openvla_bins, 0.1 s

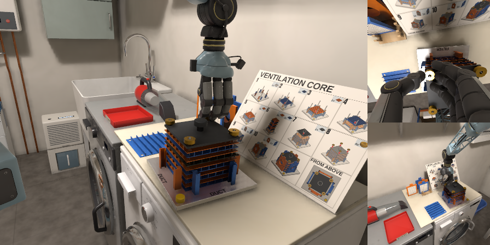R 77 -33 720, -3 93 36, 29 35 -89, 20, tips 0 -20 175, 30 15 176, 0 24 179, -30 14 176. Base. Camera 402, 3 -93 -36

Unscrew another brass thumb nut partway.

128 128 128 129 94 115 9 128 128 128 128 128 128 128 128 128 128 128 128 128 128 128
